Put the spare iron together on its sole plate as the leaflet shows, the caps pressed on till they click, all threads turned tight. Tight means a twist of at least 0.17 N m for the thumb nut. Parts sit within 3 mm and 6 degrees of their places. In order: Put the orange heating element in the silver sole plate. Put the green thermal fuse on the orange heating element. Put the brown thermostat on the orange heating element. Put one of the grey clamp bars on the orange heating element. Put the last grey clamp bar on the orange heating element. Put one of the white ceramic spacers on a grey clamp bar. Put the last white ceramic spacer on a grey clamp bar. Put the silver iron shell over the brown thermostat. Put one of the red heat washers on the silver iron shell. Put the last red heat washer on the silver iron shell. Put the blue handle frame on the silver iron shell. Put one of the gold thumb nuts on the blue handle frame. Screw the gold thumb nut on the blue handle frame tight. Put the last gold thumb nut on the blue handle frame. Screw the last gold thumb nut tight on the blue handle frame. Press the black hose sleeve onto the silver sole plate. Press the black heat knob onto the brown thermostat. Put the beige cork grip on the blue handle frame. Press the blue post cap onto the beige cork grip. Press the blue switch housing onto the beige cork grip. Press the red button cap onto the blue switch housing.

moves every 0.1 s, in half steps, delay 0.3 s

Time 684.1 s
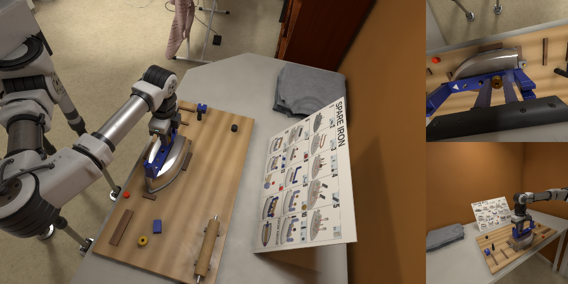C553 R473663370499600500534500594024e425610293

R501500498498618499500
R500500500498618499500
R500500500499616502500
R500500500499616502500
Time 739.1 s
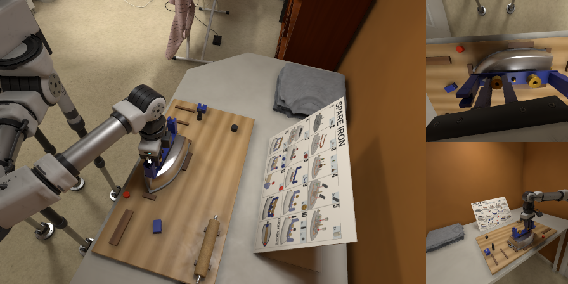C553 R468664352499600500509500600024e406613287

R500482503
R503462510
R512442527
R524430548500498500500
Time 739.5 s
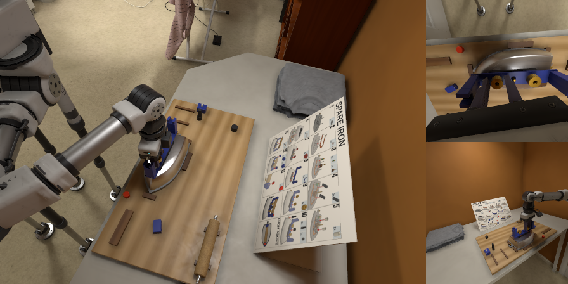C553 R468664352499600500510500599033e406613287

R534434571500496500500
R541448588500496500492
R545468596500496500500
R547482600502494501500
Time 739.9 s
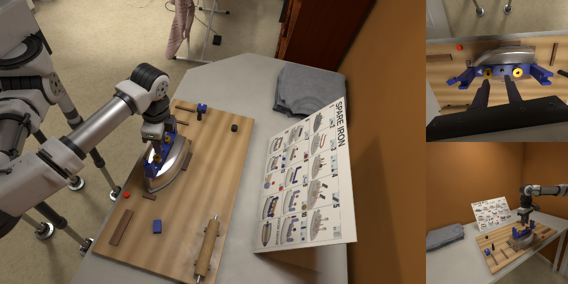C553 R471652359500600499509501600033e412606289

R549496602502494501500
R548506603
R547518600501496498500
R547528598501494498500
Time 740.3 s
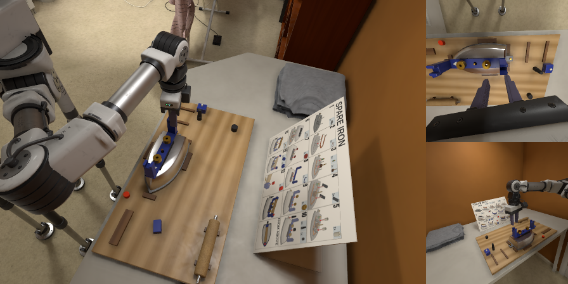C553 R481646378499600499506501600030e434598299

R545542594501494498500
R541556586
R534570571501496498500
R526576552
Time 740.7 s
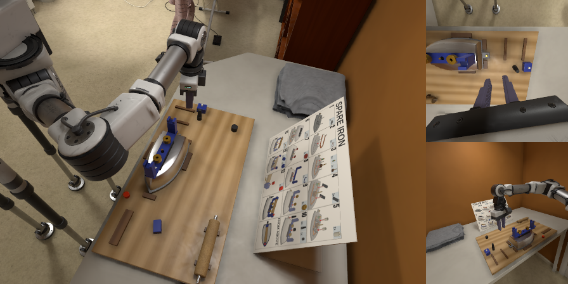C553 R491650399499600499503501600025e453597314

R516566529
R506548512
R503524502
R500510500500500500500
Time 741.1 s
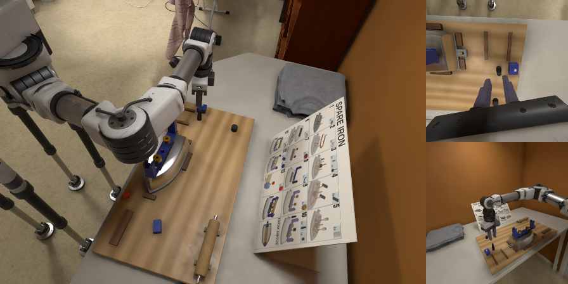C553 R497663412499600499500501600025e465602327

hold
hold
hold
R500508500
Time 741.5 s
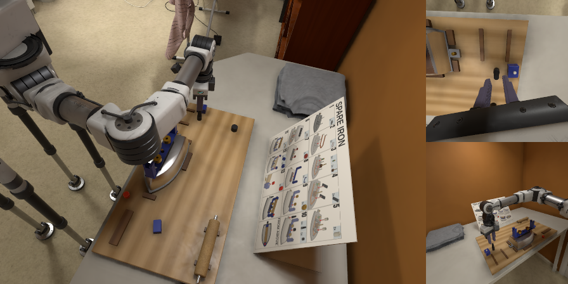C553 R497668413499600499500501600025e466605328

R501516498
R500528497
R500534497
R498530499
R500520500
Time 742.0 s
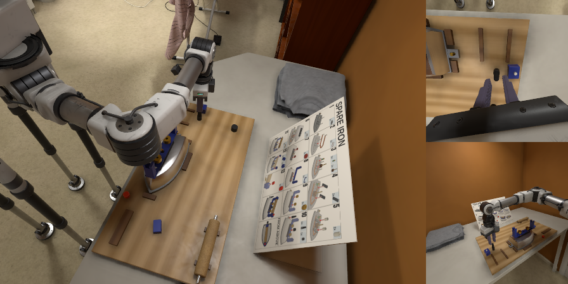C553 R497670413499600500500500600025e466606328

R500510500
R500504500
hold
hold
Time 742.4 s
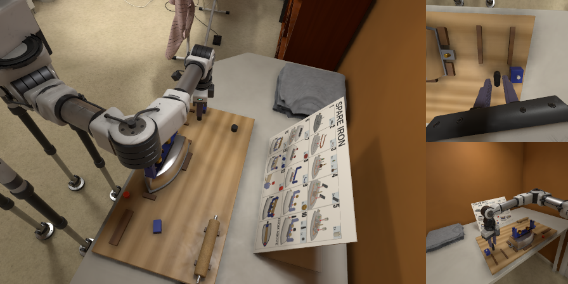C553 R497676412499600499500501600025e467609328

R500500500500500500475
hold
hold
hold
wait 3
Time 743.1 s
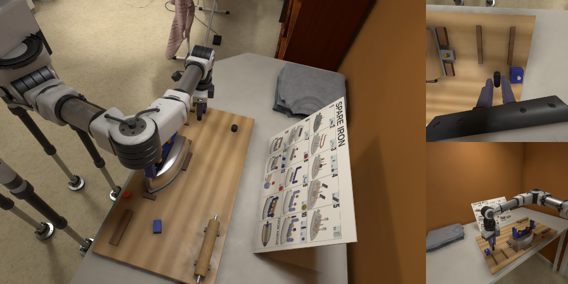C553 R497676412499600500500500600013e467609328

hold
R498486499500506500500
R498472499500516500500
R495468494500538500500
R493474490500558500500
R491480488500572500500
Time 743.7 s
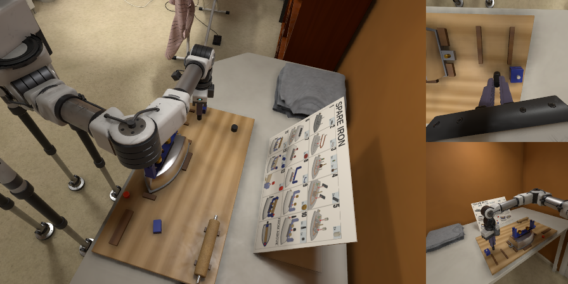C553 R497674412499600500503500600012e467609328

R491484488500576500500
R490488487500576500500
R490490487500576500500
R490492487500576500500
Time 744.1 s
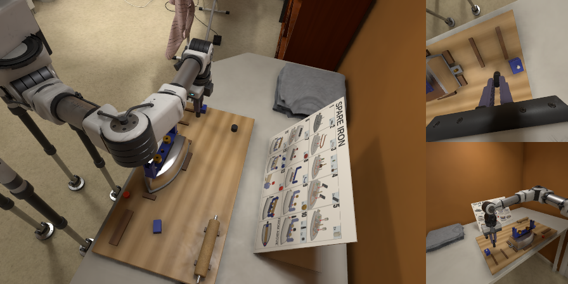C553 R496669410500600500543501590012e465604326

R490492487500576500500
R490492487500576500500
R490492490500576500500
R491494488500576500500
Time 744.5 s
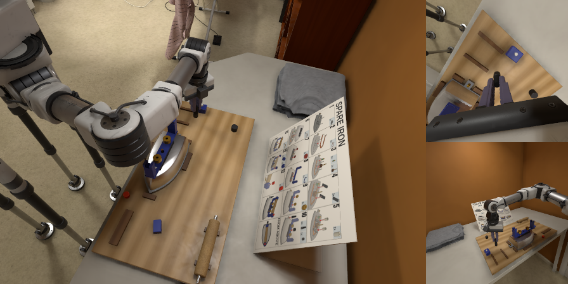C553 R494667408500600500584500555012e462600324

R490496487500576500500
R490496487502576501500
R491494488500576500500
R491496488500578500500
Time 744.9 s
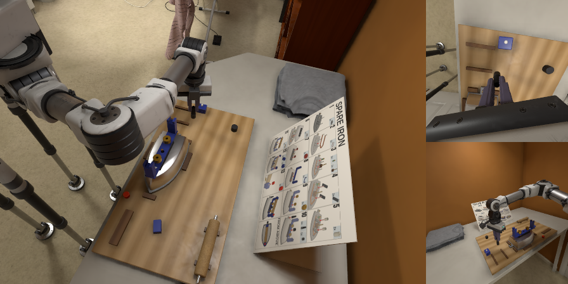C553 R492666405500600499600500504012e460596322

R490496487500578500500
R490496487500576500500e487488490
R490496487500576500500e492514484
R490498487500576500500e492516484
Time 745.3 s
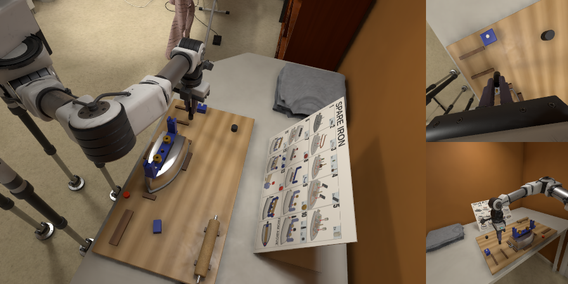C553 R490665403500600500588500452012e457592320

R490498487500576500500
R491498488499576502500
R491498488500578500500e490498490
R490500487500576500500e492516484
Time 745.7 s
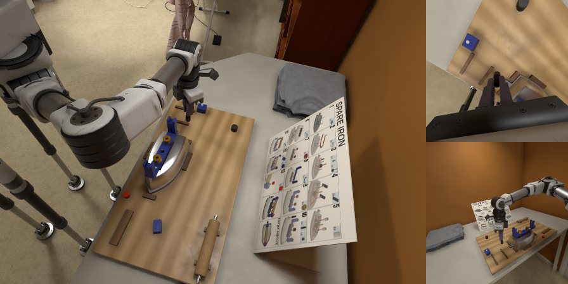C553 R487664400500600500551500414012e454592317

R490500487500576500500e489508484
R490500487500576500500
R491498488500578500500
R490500487500576500500e491510486
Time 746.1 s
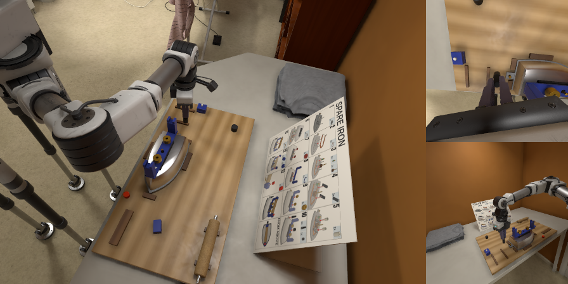C553 R485664398500600499499499400012e452591315

R491502486500576500500e492518484
R490502487500576500500e488504486
R491502488500578500500
R488502489500576500500e488500489
